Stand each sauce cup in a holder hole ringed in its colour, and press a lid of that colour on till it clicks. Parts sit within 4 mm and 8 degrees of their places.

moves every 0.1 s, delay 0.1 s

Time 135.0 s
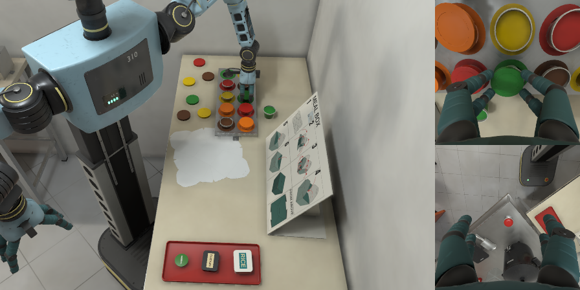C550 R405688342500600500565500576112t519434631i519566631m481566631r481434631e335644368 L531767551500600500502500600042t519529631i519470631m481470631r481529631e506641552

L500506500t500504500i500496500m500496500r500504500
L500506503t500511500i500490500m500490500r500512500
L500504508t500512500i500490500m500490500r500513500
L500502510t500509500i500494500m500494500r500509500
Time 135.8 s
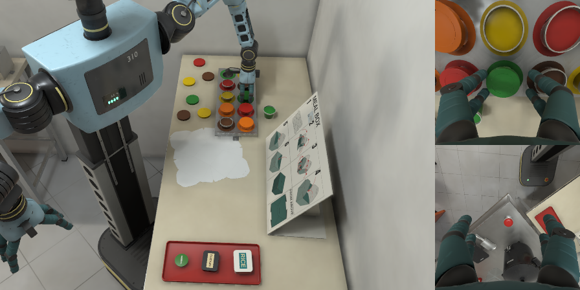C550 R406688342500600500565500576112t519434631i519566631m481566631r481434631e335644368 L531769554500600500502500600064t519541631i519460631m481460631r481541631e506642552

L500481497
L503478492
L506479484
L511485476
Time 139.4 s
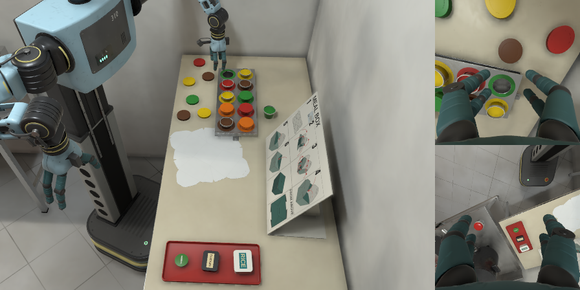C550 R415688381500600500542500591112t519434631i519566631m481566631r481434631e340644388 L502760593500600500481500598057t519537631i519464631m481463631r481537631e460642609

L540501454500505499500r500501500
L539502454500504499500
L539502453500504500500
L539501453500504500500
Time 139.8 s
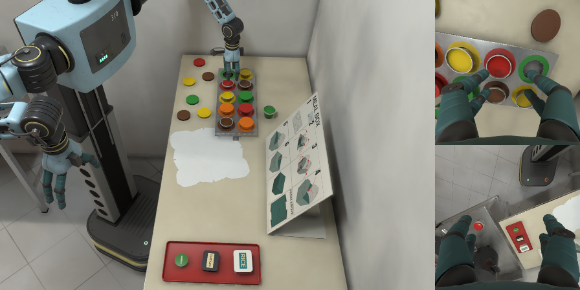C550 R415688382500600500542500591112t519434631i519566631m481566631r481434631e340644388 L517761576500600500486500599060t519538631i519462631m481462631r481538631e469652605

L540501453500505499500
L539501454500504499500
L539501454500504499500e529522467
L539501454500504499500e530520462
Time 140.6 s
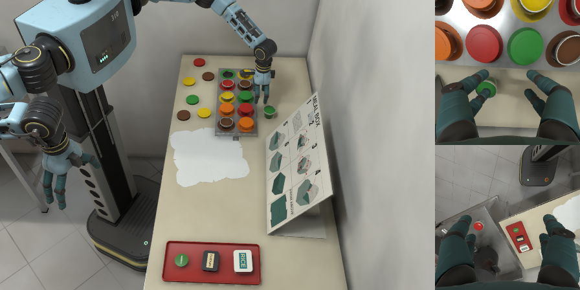C550 R415688381500600500542500591112t519434631i519566631m481566631r481434631e340643388 L547762543499600500498500600060t519538631i519462631m481462631r481538631e490670582

L522503473500504499500
L513504484
L506504492
L502503498
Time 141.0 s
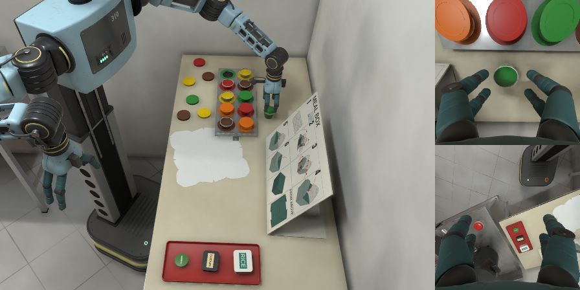C550 R415688381500600500542500591112t519434631i519566631m481566631r481434631e339643388 L555764533499600500502500600060t519538631i519462631m481462631r481538631e495674567

hold
hold
hold
L499508501t500495500i500505500m500505500r500495500
L498517501
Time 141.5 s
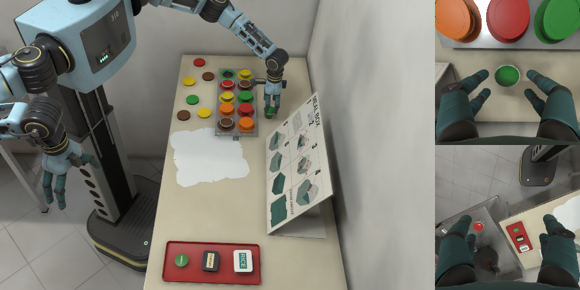C550 R415688381500600500542500591112t519434631i519566631m481566631r481434631e339643388 L556764533500600500502500600060t519538631i519462631m481462631r481538631e496675566

L498521500t500495500i500505500r500495500
L498518500t500495500i500505500m500505500r500495500
L498512500t500495500i500505500m500505500r500495500
Lt500495500i500505500m500505500r500495500
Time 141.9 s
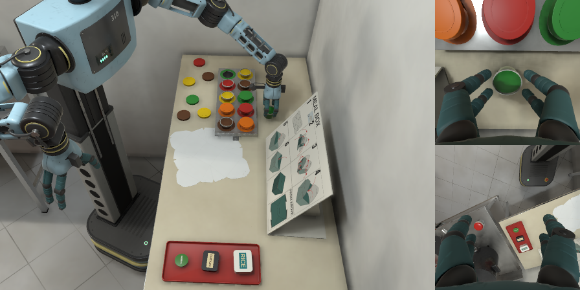C550 R415688381500600500542500591112t519434631i519566631m481566631r481434631e339643388 L555771533500600500502500600049t519533631i519467631m481467631r481533631e495678562

Lt500495500i500505500m500506500r500495500
Lt500495500i500505500m500506500r500495500
Lt500494500i500505500m500506500r500495500
Lt500494500i500505500m500501500r500495500
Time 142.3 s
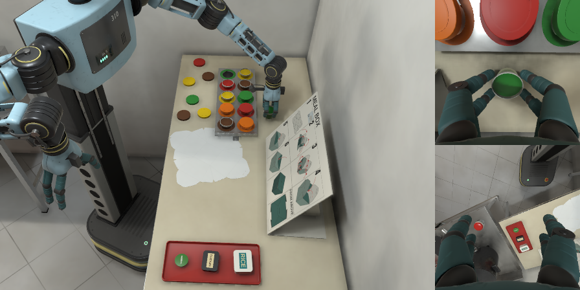C550 R415688381500600500542500591112t519434631i519566631m481566631r481434631e339643388 L555772533500600500502500600038t519527631i519473631m481473632r481528631e495679561

Lt500500499i500502500r500501500
L499498501t500497499i500506499m500508498r500495499
L499495501t500495498i500510497m500513497r500492498
L499489501i500509498m500512497r500491498
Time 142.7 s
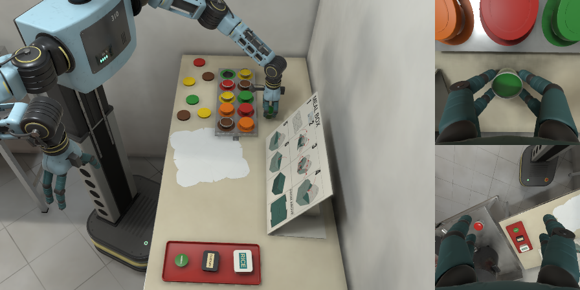C550 R415688381500600500542500591112t519434631i519566631m481566631r481434631e340643388 L555772533500600500502500600034t519525631i519474631m481473632r481527631e495679561

L499477502t500494499i500507498m500509498
L496467506
L485468521e494477540
L474477537
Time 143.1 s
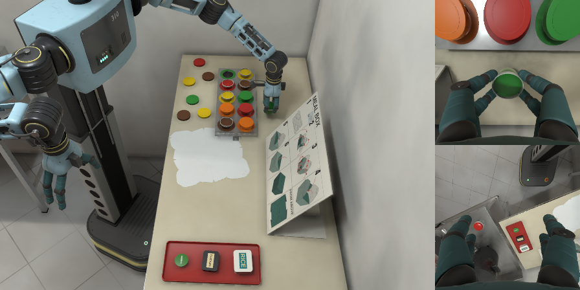C550 R415688381500600500542500591112t519434631i519566631m481566631r481434631e339643388 L555765533501600500502500600031t519524631i519476631m481475631r481526631e495675567

L466487549
L463495553
L462498554
L462500553
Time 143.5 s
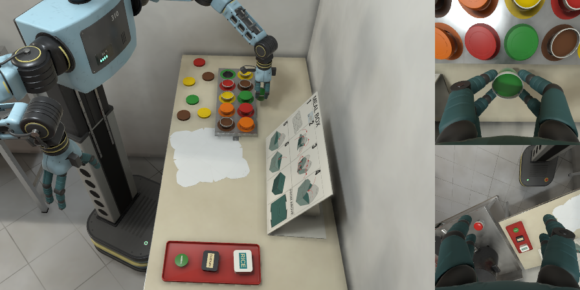C550 R415688381500600500542500591112t519434631i519566631m481566631r481434631e339643388 L545759548501600500502500600031t519524631i519476631m481475631r481526631e488667585

L462500553
L462500553
L462500554
L462500554
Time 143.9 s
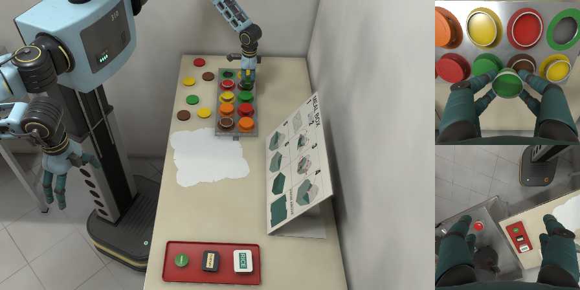C550 R415688381500600500542500591112t519434631i519566631m481566631r481434631e340643388 L531759567501600500502500600031t519524631i519476631m481475631r481526631e477659599

L463502553
L465504550
L472508540
L481512527
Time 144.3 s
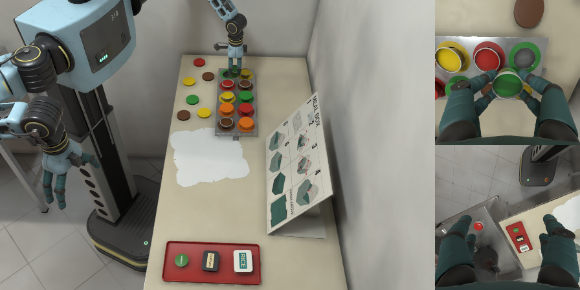C550 R415688382500600500542500591112t519434631i519566631m481566631r481434631e340643388 L518760586501600500502500600031t519524631i519476631m481475631r481526631e468650606

L490512514
L495509506
hold
hold
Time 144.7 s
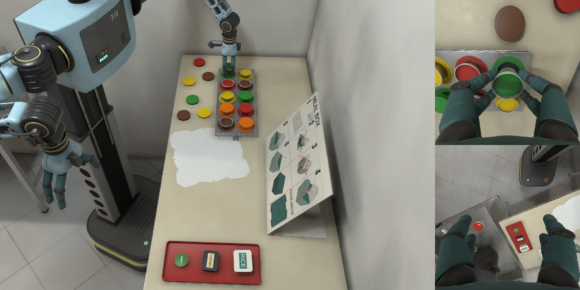C550 R415688382500600500542500591112t519434631i519566631m481566631r481434631e340643388 L513764593500600500502500600031t519524631i519476631m481475631r481526631e467650606

hold
L498508499
L498517499
L498519500
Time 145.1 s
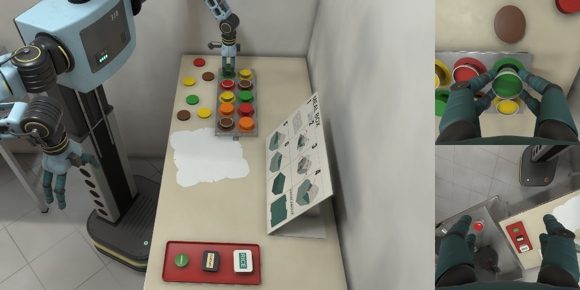C550 R415688381500600500542500591112t519434631i519566631m481566631r481434631e340643388 L512766593500600500502500600031t519524631i519476631m481475631r481526631e467650606

L499515500
L499509500
L499504500500501500500
hold
